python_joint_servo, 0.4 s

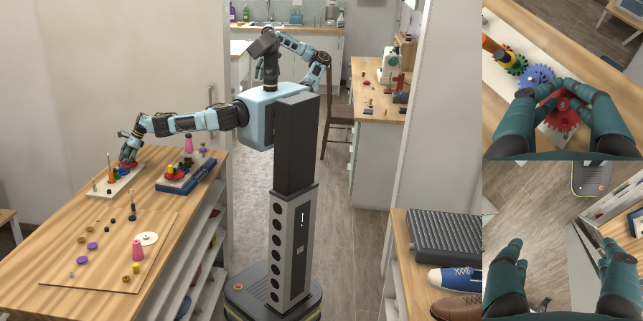R joints 138 67 -104 102 -64 116 129, 392 -330 397, 0 0 -100, 0 100 0, 112, tips 19 -66 131, 19 66 131, -19 66 131, -19 -66 131. L joints 76 39 -91 58 -127 78 7, 622 430 63, 18 50 -85, 94 -33 0, 0, tips 19 7 130, 19 -6 130, -19 -16 131, -19 18 131. Torso joints 753. Base. Camera -1185 1294 979, 67 -61 -43, -67 -74 -1
right.servo_j([2.414, 1.171, -1.816, 1.782, -1.124, 2.019, 2.244])
right.gripper.move(0.112)
right.move_thumb(0.019, -0.066, 0.131)
right.move_index(0.019, 0.066, 0.131)
right.move_middle(-0.019, 0.066, 0.131)
right.move_ring(-0.019, -0.066, 0.131)
left.servo_j([1.327, 0.688, -1.580, 1.008, -2.219, 1.363, 0.129])
left.gripper.move(0.000)
left.move_thumb(0.019, 0.007, 0.130)
left.move_index(0.019, -0.006, 0.130)
left.move_middle(-0.019, -0.016, 0.131)
left.move_ring(-0.019, 0.018, 0.131)
torso.move(0.753)
base.move(0.000, 0.000, 0.000)

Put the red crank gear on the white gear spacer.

left.servo_j([1.332, 0.690, -1.579, 1.012, -2.217, 1.368, 0.124])
left.gripper.move(0.051)
left.move_thumb(0.019, 0.033, 0.132)
left.move_index(0.019, -0.034, 0.131)
left.move_middle(-0.019, -0.036, 0.131)
left.move_ring(-0.019, 0.034, 0.131)
